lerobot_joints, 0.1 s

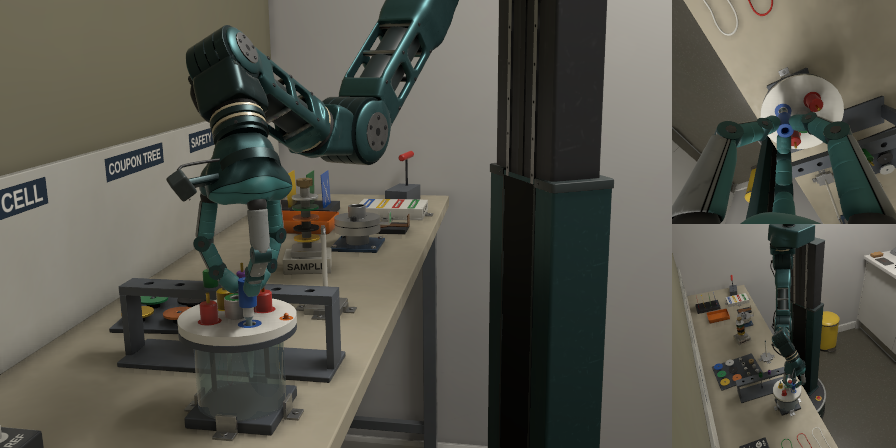R joints -40 42 79 32 -96 131, 455 384 172, 3 -2 -100, 16 -99 3, 13, tips 0 -14 152, 14 8 152, -13 7 152. Torso joints 760. Base. Camera 556 1211 423, -23 -95 -23, -97 25 -3
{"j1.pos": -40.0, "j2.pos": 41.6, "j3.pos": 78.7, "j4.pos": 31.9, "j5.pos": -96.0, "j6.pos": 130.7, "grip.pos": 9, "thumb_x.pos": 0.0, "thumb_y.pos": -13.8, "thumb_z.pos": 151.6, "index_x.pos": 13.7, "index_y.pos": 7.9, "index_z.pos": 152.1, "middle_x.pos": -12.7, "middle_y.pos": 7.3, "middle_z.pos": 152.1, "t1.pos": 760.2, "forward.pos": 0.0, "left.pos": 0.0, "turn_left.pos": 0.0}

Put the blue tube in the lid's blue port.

{"j1.pos": -40.0, "j2.pos": 40.4, "j3.pos": 77.2, "j4.pos": 31.8, "j5.pos": -93.6, "j6.pos": 129.2, "grip.pos": 0, "thumb_x.pos": 1.0, "thumb_y.pos": 1.2, "thumb_z.pos": 143.5, "index_x.pos": -7.3, "index_y.pos": -5.1, "index_z.pos": 138.1, "middle_x.pos": 7.3, "middle_y.pos": -1.7, "middle_z.pos": 139.9, "t1.pos": 760.3, "forward.pos": -0.1, "left.pos": 0.0, "turn_left.pos": 0.0}
